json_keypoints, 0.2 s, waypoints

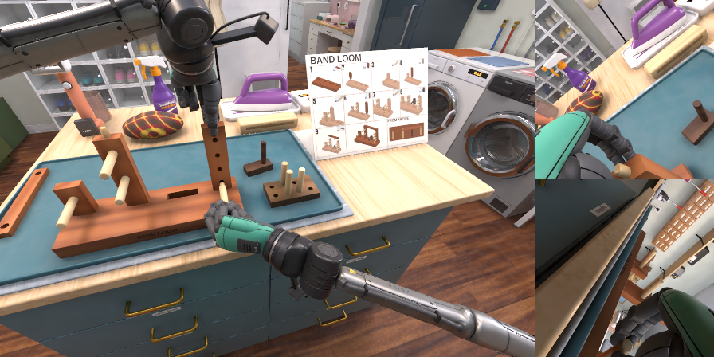R 478 52 61, 96 26 -5, -26 97 1, 4, tips 15 38 124, 24 56 125, 6 59 125, -11 43 56, -22 42 51. L 567 72 200, 0 -1 -100, -98 -20 0, 15, tips 15 -31 124, 23 -60 125, 6 -60 125, -11 -43 56, -22 -42 51. Base. Head -4 33. Camera 144 -6 417, 76 -6 -65, -7 -100 1
{"right": {"points": [362.7, 20.4, 66.9, 481.6, 39.9, 60.8, 475.2, 63.5, 61.1], "thumb": [15.1, 38.1, 123.8], "index": [24.1, 55.9, 125.1], "middle": [5.8, 59.1, 125.1], "ring": [-10.5, 42.9, 55.8], "little": [-22.1, 42.1, 51.1]}, "left": {"points": [567.0, 72.8, 319.9, 549.7, 68.5, 200.0, 583.5, 75.6, 199.8], "thumb": [14.6, -30.8, 124.4], "index": [23.2, -60.2, 125.4], "middle": [6.2, -60.3, 125.2], "ring": [-10.6, -42.5, 55.8], "little": [-22.0, -41.9, 50.9]}, "base": [0.0, 0.0, 0.000], "head": [-0.067, 0.577]}

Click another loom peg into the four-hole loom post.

{"right": {"points": [367.5, 16.6, 62.9, 485.3, 41.3, 58.8, 479.6, 60.4, 58.9], "thumb": [17.2, 58.7, 115.2], "index": [21.3, 44.7, 120.5], "middle": [5.3, 47.8, 120.1], "ring": [-10.7, 43.3, 55.5], "little": [-21.4, 41.2, 50.7]}, "left": {"points": [567.0, 72.9, 320.0, 556.6, 70.0, 200.1, 576.5, 74.1, 200.0], "thumb": [16.8, -53.8, 116.4], "index": [21.4, -48.3, 121.3], "middle": [5.2, -49.5, 120.3], "ring": [-10.8, -42.8, 55.5], "little": [-21.2, -41.1, 51.6]}, "base": [0.0, 0.1, 0.000]}
